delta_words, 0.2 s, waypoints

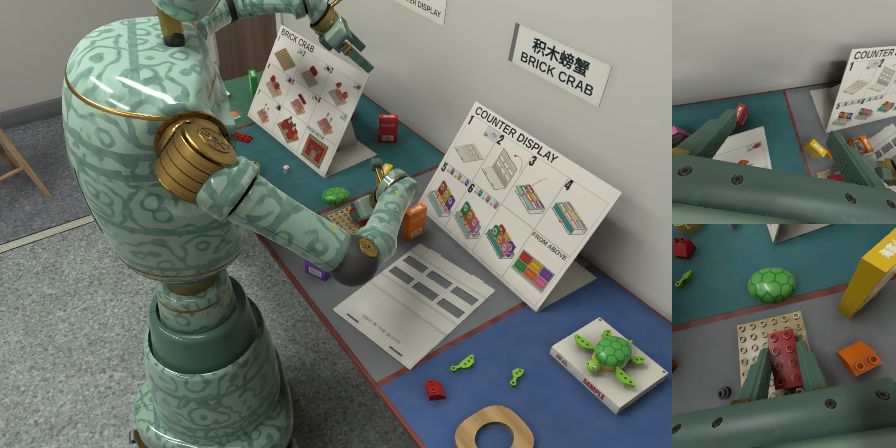R 60 923 1102, -34 76 55, 85 0 52, 30. L 66 624 1349, 70 71 9, 12 0 -99, 108. Base. Camera 956, 0 66 75, 100 0 0

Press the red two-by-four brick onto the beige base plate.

R left 1 down 12 tipnear 1 close 30 L right 0 B500500500
